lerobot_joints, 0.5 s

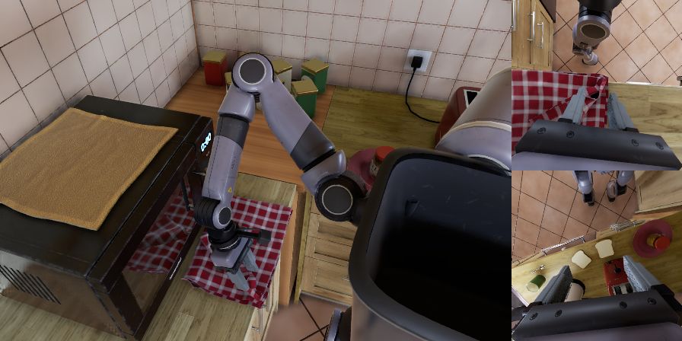R joints 154 20 -121 83 -32 98 -130, 374 -124 401, 0 0 -100, 0 100 0, 94. L joints 147 49 66 135 -125 -50 -81, -80 406 76, 1 -33 -94, -100 -3 0, 42. Torso joints 420. Camera -461 181 844, 64 33 -69, 44 -90 -2
{"right_j1.pos": 154.1, "right_j2.pos": 19.5, "right_j3.pos": -120.9, "right_j4.pos": 82.9, "right_j5.pos": -32.4, "right_j6.pos": 98.0, "right_j7.pos": -129.8, "right_grip.pos": 100, "left_j1.pos": 146.8, "left_j2.pos": 49.1, "left_j3.pos": 66.5, "left_j4.pos": 135.3, "left_j5.pos": -124.7, "left_j6.pos": -50.1, "left_j7.pos": -80.7, "left_grip.pos": 44, "t1.pos": 420.3}

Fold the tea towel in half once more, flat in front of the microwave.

{"right_j1.pos": 154.1, "right_j2.pos": 19.5, "right_j3.pos": -120.9, "right_j4.pos": 82.8, "right_j5.pos": -32.3, "right_j6.pos": 98.0, "right_j7.pos": -129.8, "right_grip.pos": 100, "left_j1.pos": 146.7, "left_j2.pos": 32.0, "left_j3.pos": 84.5, "left_j4.pos": 138.8, "left_j5.pos": -114.0, "left_j6.pos": -38.2, "left_j7.pos": -81.8, "left_grip.pos": 44, "t1.pos": 420.2}
